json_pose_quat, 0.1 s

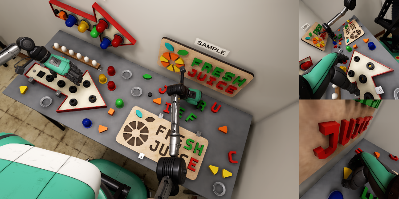R 680 -208 38, 33 10 -94, 29 -96 0, 36, tips 15 12 124, 15 82 125, 7 44 74, -10 40 66, -21 40 59. L 423 346 146, 1 -1 -100, -17 99 -1, 96, tips 15 12 123, 21 -106 124, 4 -106 125, -13 -107 122, -28 -104 102. Base. Camera 158 -150 960, 39 12 -91, 43 -90 7
{"right": {"position": [0.680, -0.208, 0.038], "rotation": [0.023, -0.974, -0.143, -0.173], "gripper": 0.036, "thumb": [0.015, 0.012, 0.124], "index": [0.015, 0.082, 0.125], "middle": [0.007, 0.044, 0.074], "ring": [-0.010, 0.040, 0.066], "little": [-0.021, 0.040, 0.059]}, "left": {"position": [0.423, 0.346, 0.146], "rotation": [0.006, -0.086, 0.996, -0.005], "gripper": 0.096, "thumb": [0.015, 0.012, 0.123], "index": [0.021, -0.106, 0.124], "middle": [0.004, -0.106, 0.125], "ring": [-0.013, -0.107, 0.122], "little": [-0.028, -0.104, 0.102]}, "base": [0.000, 0.000, 0.000]}

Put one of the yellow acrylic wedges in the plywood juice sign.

{"right": {"position": [0.680, -0.208, 0.027], "rotation": [0.017, -0.975, -0.140, -0.174], "index": [0.015, 0.082, 0.126]}}
